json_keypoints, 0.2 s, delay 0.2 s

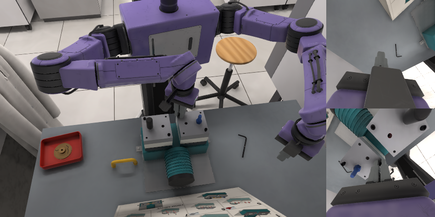R 366 -60 170, 1 0 -100, -69 -73 -1, 8. L 612 176 181, 0 0 -100, -88 -48 0, 0. Base. Camera 770 -243 807, -56 17 -81, 30 95 -1
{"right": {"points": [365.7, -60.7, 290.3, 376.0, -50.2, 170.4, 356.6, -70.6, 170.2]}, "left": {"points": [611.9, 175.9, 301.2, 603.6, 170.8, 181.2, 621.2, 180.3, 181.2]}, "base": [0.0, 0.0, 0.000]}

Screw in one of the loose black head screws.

{"right": {"points": [365.4, -60.2, 290.1, 375.7, -62.8, 170.2, 356.7, -56.3, 170.1]}, "left": {"points": [612.1, 176.3, 301.3, 603.8, 171.1, 181.3, 621.4, 180.6, 181.4]}, "base": [0.0, -0.1, 0.000]}
